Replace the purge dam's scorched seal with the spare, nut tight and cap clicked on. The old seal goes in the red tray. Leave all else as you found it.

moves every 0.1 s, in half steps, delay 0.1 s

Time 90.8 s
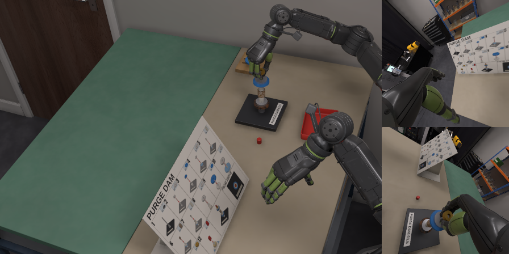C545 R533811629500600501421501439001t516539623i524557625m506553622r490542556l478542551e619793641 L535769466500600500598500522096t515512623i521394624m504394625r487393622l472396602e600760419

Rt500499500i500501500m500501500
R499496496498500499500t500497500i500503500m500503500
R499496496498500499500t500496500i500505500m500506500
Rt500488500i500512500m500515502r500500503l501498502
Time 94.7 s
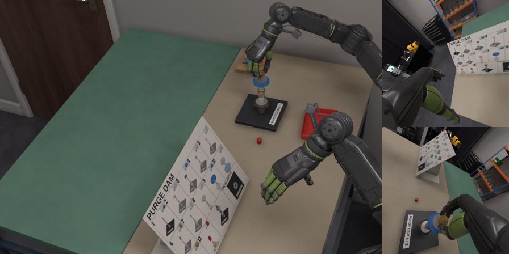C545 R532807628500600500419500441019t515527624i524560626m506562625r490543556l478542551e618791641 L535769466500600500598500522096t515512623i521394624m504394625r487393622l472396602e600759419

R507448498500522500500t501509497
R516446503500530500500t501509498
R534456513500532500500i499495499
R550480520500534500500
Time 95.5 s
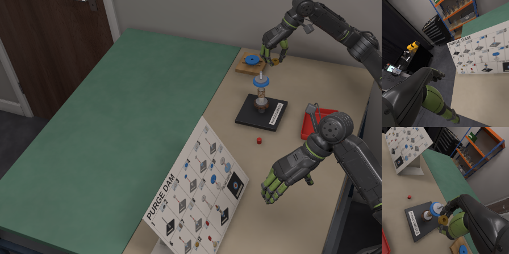C545 R548804635500600500401500484019t515526624i524560626m506562625r489543556l478542551e628805642 L535769466500600500598500522096t515512623i521394624m504394625r487393622l472396602e600759419

R549566517500536500500
R549568517500536500500e552568483
R549570517501536498500e551566478
R547570517501536498500e554558475
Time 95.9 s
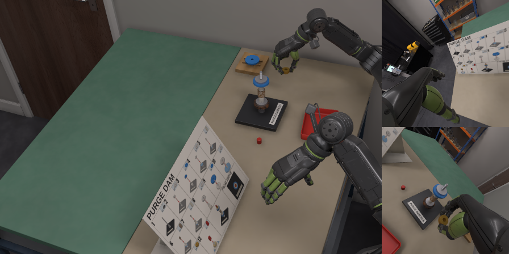C545 R558819639500600500401500512019t515527624i524560626m506562625r489543556l478542551e640820639 L535769466500600500598500522096t515512623i521394624m504394625r487393622l472396602e600759419

R548570519501536498500e557552472
R548568519500536500500t500509498e558552468
R549570517500536500500t500507498i499495498m501497499e557546465
R545574516501536498500e556542463
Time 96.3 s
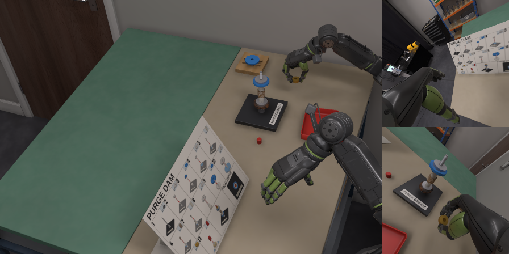C545 R569837644500600499409500541020t514526624i524560625m506562625r489543556l478542551e653831632 L535769466500600500598500522096t515512623i521394624m504394625r487393622l472396602e600760419

R541580515503532499500m500497499
R532578512502524501500i499496499e560514470
R517566505e554486488
R506546500e537474501
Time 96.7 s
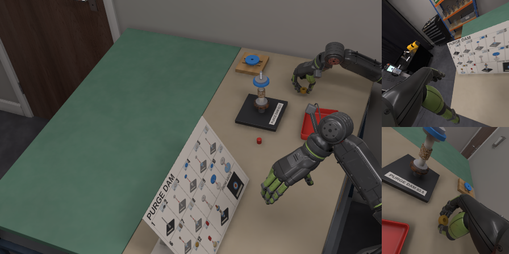C545 R574852646500600500416500554020t514526624i524560625m506562625r489543556l478542551e665834626 L535769466500600500598500522096t515512623i521394624m504394625r487393622l472396602e600760419

R503528499500500500500t501510498i499494499m500496499e522476505
R501514498t501509499i499495499e510488503
Rt501508499m500497499
hold
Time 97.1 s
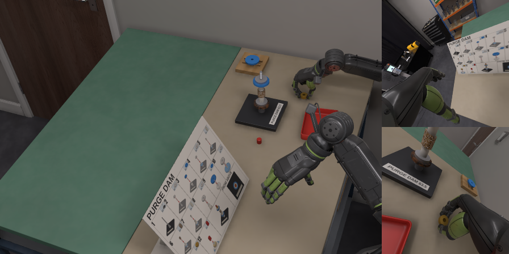C545 R574856646500600500416500554020t514526624i524560626m506562625r489543556l478542551e668831627 L535769466500600500598500522096t515512623i521394624m504394625r487393622l472396602e600759419

Rt501510498i499495498m500497499
Rt501511497m500496498
Rt501506499i500497499m500498499
Rt500499500i500500501m500500501e505486506
Rt500497500i500502500m500502500
Rt500496500i499504500m500504500e506480508
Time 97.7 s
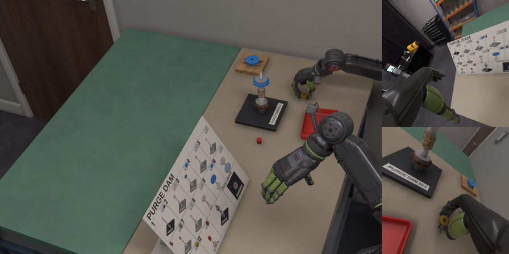C545 R574856646500600500416500554023t514524624i524561626m506563626r489543556l478542551e669829628 L535769466500600500598500522096t515512623i521394624m504394625r487393622l472396602e600759419

R501490498500498500500t501491500i500515499m500512499r500499502l500499501
R501474498t501481500i500525500m500522500r501496504l501498505
R493450496i500523500m500521500r500499505l500499503
R480426490t500490500r500499503l501498505
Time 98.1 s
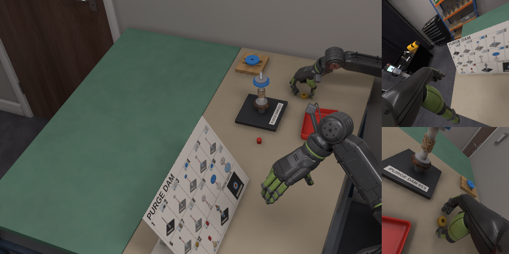C545 R573851646500600499415500553061t515508625i524584626m506584625r490540560l478541554e668825630 L535769466500600500598500522096t515512623i521394624m504394625r487393622l472396602e600760419

R466410483r500501504l501499504e443468537
R453406477i500501500e425466539
R445406475r500501503l500500502e419456540
R445406475r500500502e418450535
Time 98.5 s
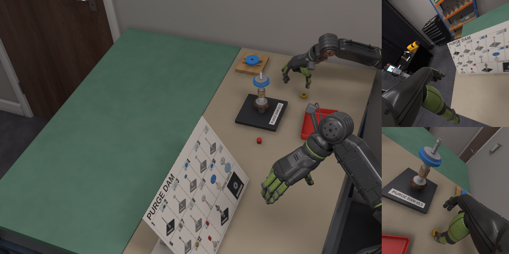C545 R562829641500600500415500553069t515505625i524589626m506588625r490541564l479539559e654817638 L535769466500600500598500522096t515512623i521394624m504394625r487393622l472396602e600759419

R445406475e418446529
R447406475r500499501e416442522
R445404475r500499501e416438516
R445406475e420436509
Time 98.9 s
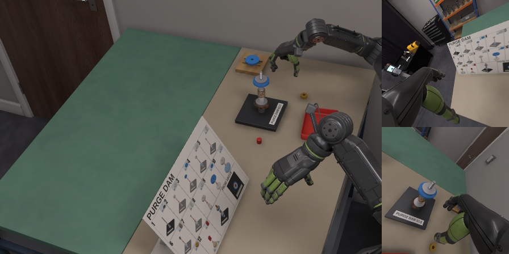C545 R552812637500600500415500553069t515505625i524589626m506588625r490541565l478539559e635804643 L535769466500600500598500522096t515512623i521394624m504394625r487393622l472396602e600760419

R441420473e422436501
R434448469
R436484470
R444520472
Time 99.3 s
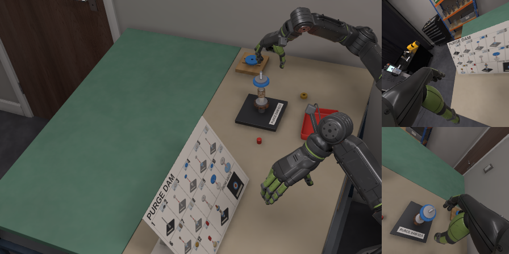C545 R538801630501600500415501553069t515505625i524589626m506588625r490540566l478539559e620792642 L535769466500600500598500522096t515512623i521394624m504394625r487393622l472396602e600759419

R462548482499502502500
R484562491
R501560498
R504546499
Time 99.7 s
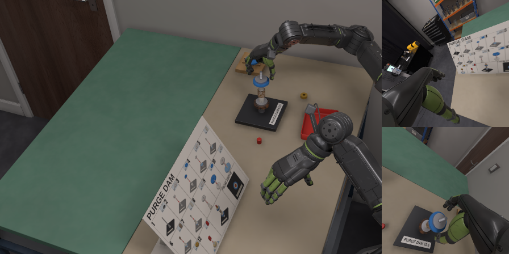C545 R533813628500600500416501554069t515505625i524589626m506588625r490540566l478539559e621793642 L535769466500600500598500522096t515512623i521394624m504394625r487393622l472396602e600759419

R503528499
R503512497
hold
hold
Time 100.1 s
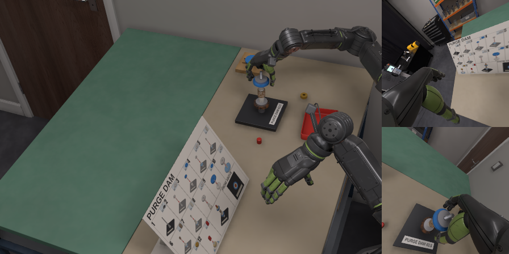C545 R533817628500600500416500554069t515505625i524589626m506588625r490540566l478539559e622794642 L535769466500600500598500522096t515512623i521394624m504394625r487393622l472396602e600759419

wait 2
R501496498t500503500i500497500m500495500
R499498497
R499498497t500503500i500497500m500495500
Rt500503500i500497500m500495500
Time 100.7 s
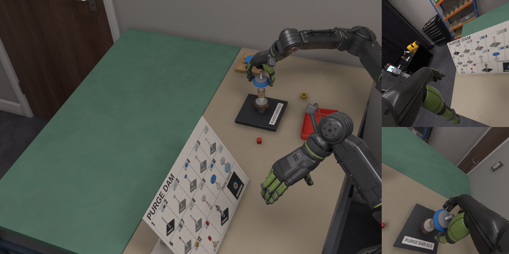C545 R532817628500600500416500554062t515508625i524586626m506584625r490540566l478539559e622793642 L535769466500600500598500522096t515512623i521394624m504394625r487393622l472396602e600759419

Rt500503500i500497500m500495500
Rt500503500i500497500m500495500
Rt500499500i500496500m500495500
Ri500496500m501500500
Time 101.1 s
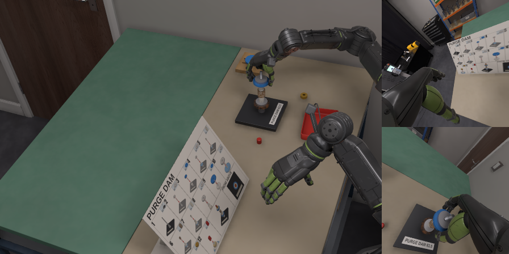C545 R532817628500600500416500554057t515509625i524581626m506579626r490540566l478539559e622793642 L535769466500600500598500522096t515512623i521394624m504394625r487393622l472396602e600759419

Ri500496500m500501500
Ri500495500
Rt500499500i500494500
Rt500503499i500498499m500498499
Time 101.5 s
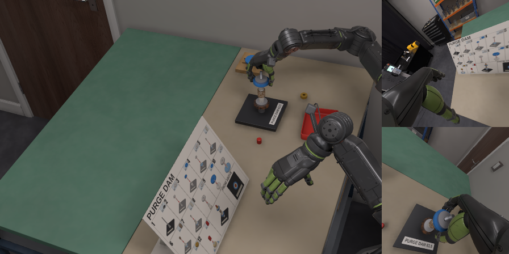C545 R532817628500600500416500554056t515508625i524578626m506580626r490540566l478539559e622793642 L535769466500600500598500522096t515512623i521394624m504394625r487393622l472396602e600759419

Rt501507500i499497499m500495499r500500498l501500499
Rt501512500i499495499m500494499r500500497l501500497
R503496497r500500497
Rt500511499i499492499m500493499r500500497l501500497
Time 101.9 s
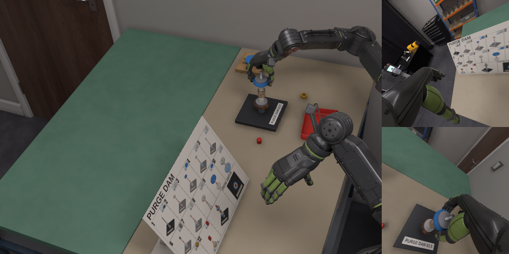C545 R532817628500600500416500554053t515511625i524578625m506579625r490540563l479539557e622793642 L535769466500600500598500522096t515512623i521394624m504394625r487393622l472396602e600759419

Rr500500497
Rr500500497l500500498
Rr500500497l500500498
hold
Ri500493499r500501498l500501498
R503484497
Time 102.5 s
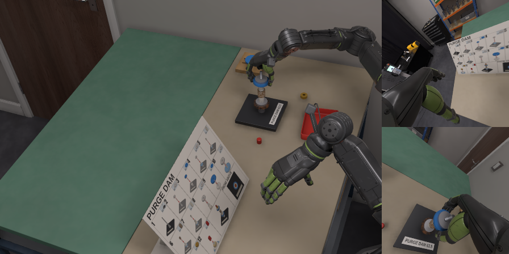C545 R532817628500600500416500554052t515511624i524577625m506578625r490540558l479540553e621793642 L535769466500600500598500522096t515512623i521394624m504394625r487393622l472396602e600759419

R503470497
R503446497r499501499l500501499
R504428499
R512426502
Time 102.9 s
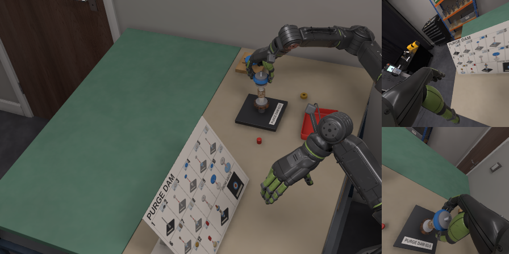C545 R532807628500600500416500554052t515510624i524577625m506578625r490541557l478541552e618791641 L535769466500600500598500522096t515512623i521394624m504394625r487393622l472396602e600759419

R524438505r500501499l500501499
R549460517
R571486528
R580520533e558552508
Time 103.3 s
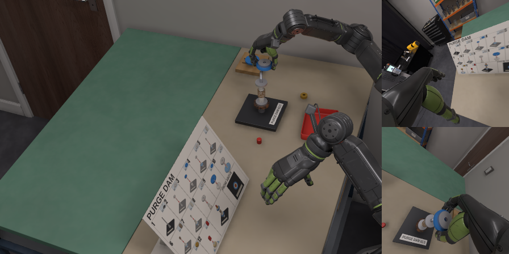C545 R541799632500600500416500554052t515510624i524577625m506578625r490542556l478542551e622793642 L535769466500600500598500522096t515512623i521394624m504394625r487393622l472396602e600759419

R578548531e566566504
R571570526501500498500e574570498
R562580523e580564491
R558586522e583562484
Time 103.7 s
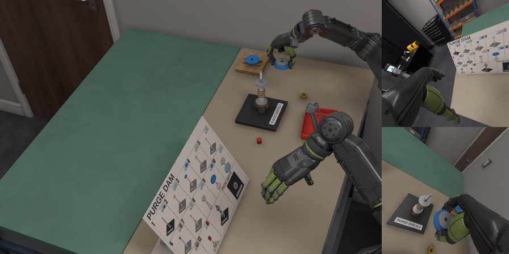C545 R556813639500600500416500554052t515510624i524577625m506578625r490542556l478542551e639808642 L535769466500600500598500522096t515512623i521394624m504394625r487393622l472396602e600760419

R558588522e585560476
R561588521e587560469
R559586520e583552463
R554588521e578546459
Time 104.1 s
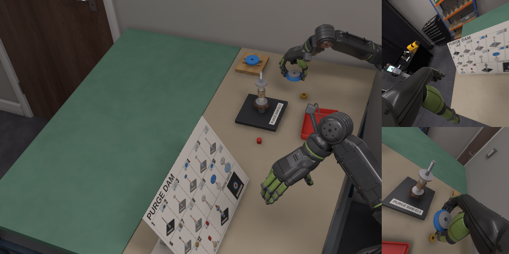C545 R567831643500600500416500554052t515510624i524577625m506578625r490542556l478542551e657820636 L535769466500600500598500522096t515512623i521394624m504394625r487393622l472396602e600759419

R547590519e567540458
R529580509e548532467
R512564502e526522477
R503542499
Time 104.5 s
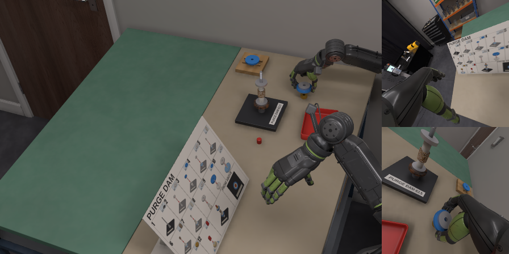C545 R574849646500600499416501554052t515510624i524577625m506578625r490542556l478542551e668827629 L535769466500600500598500522096t515512623i521394624m504394625r487393622l472396602e600760419

R501522498
R501508498
hold
hold
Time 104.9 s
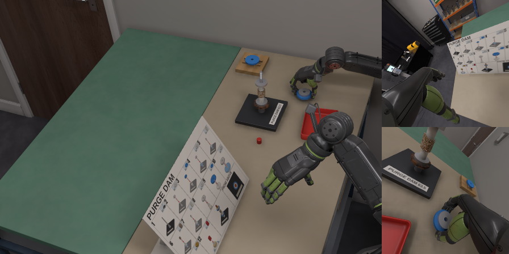C545 R574854646500600499416500554052t515510624i524577625m506578625r490542556l478542551e669828628 L535769466500600500598500522096t515512623i521394624m504394625r487393622l472396602e600759419

R503498499502500501500t501507500i499497500m500496499
Rt500501500i500499500m500499500
Rt500498500i500502500m500502500
R501496498500498500500t500496500i500504500m500504500
R501482498t500495500i500509500m500508500r500499502l500499501
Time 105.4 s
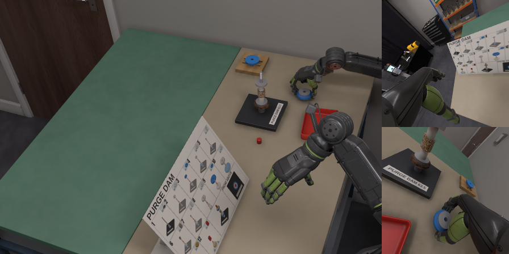C545 R574854646500600500415500553056t515508624i524578625m506579625r490542556l478542551e669828628 L535769466500600500598500522096t515512623i521394624m504394625r487393622l472396602e600759419

R499464497m500507500r500500504l500499503
R487436494t500501500m500504500r500499503l501497504e472482523
R474416488i499501500r500499506l501498505e452474533
R458406479l500500502e431462541
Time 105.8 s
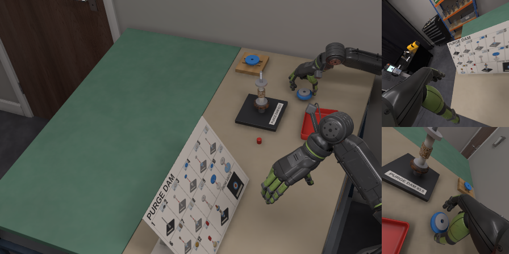C545 R572842645500600500415500553066t515506624i524586625m506586625r490541561l478539555e663824632 L535769466500600500598500522096t515512623i521394624m504394625r487393622l472396602e600760419

R445406475r500499504l500500502e419452544
R439406473r500500502l500500502e414446540
R441408473r500500502e410440533
R442406471l501500502e413438525
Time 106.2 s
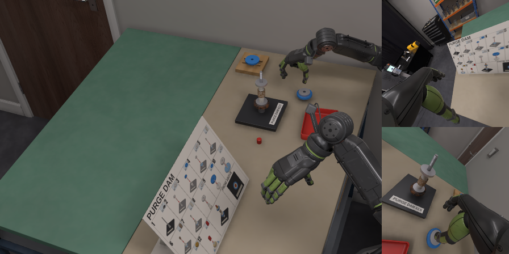C545 R559822640500600500415500553065t515507624i523586625m506586625r490540565l478539558e645813641 L535769466500600500598500522096t515512623i521394624m504394625r487393622l472396602e600760419

R442408471e415436518
R440410471e417432510
R438418470498500499500l500500501
R432444468
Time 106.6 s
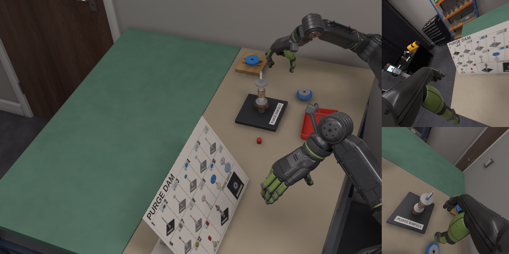C545 R548805635500600500415500553065t515507624i523586625m506586625r490540566l479539559e627798643 L535769466500600500598500522096t515512623i521394624m504394625r487393622l472396602e600759418

R429478467
R441516473
R462546480
R484564491501502503500
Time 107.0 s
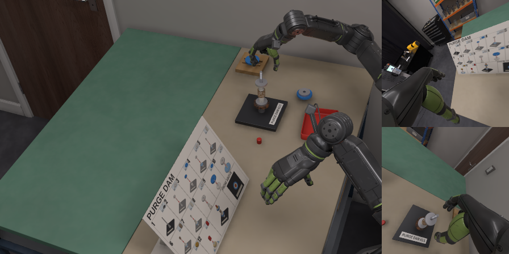C545 R534804628501600500415501553065t515507624i523586625m506586625r490540566l479539560e618791641 L535769466500600500598500522096t515512623i521394624m504394625r487393622l472396602e600759418

R499568497
R503556499
R503538499
R503518497
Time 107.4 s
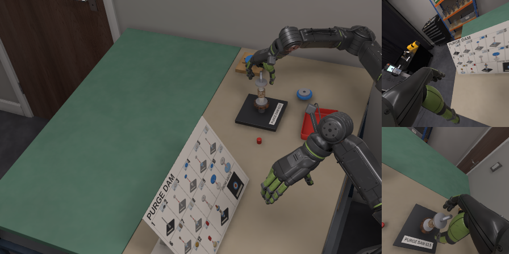C545 R532818628500600500416500554065t515507624i523586625m506586625r490540566l479539560e622793642 L535769466500600500598500522096t515512623i521394624m504394625r487393622l472396602e600759419

hold
R503498499
hold
hold
hold
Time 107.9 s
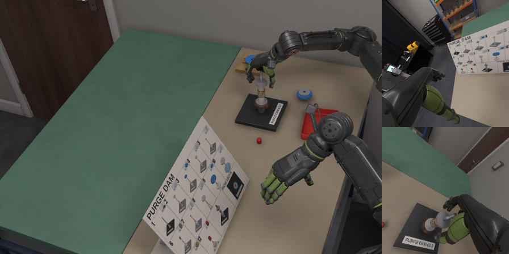C545 R532819628500600500416500554064t515507624i523586625m506586625r490540566l479539560e622794642 L535769466500600500598500522096t515512623i521394624m504394625r487393622l472396602e600759418

R502498501t500505500i500495500m500495500
R499498502
Rt500505500i500495500m500495500
Rt500504500i500495500m500495500
Rt500504500i500495500m500495500
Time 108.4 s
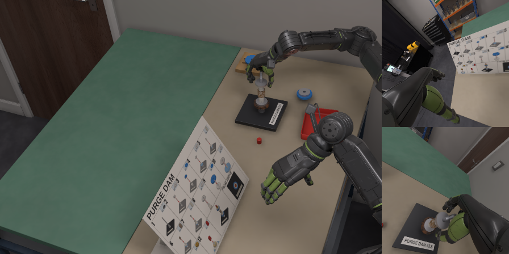C545 R532819628500600500416500554051t515513624i523579625m506579625r490540566l479539560e622794642 L535769466500600500598500522096t515512623i521394624m504394625r487393622l472396602e600759418

Rt500504500i500495500m500495500
Rt500504500i500495500m500495500
Rt500504500i500495500m500495500
Rt500504500i500495500m500495500
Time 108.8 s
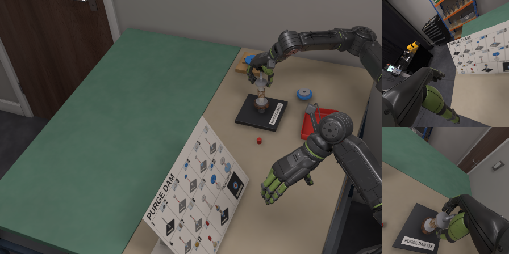C545 R532819628500600500416500554042t515517624i523573625m506574625r490540566l479539560e622794642 L535769466500600500598500522096t515512623i521394624m504394625r487393622l472396602e600759418

Rt500504500i500495500m500495500
Rt500499500i501500500m500498500
Rt500505499i500498499
Rt501510498i499496499m500497498r500500497l500500498
Rt501513498i499494499m500495498l501500497
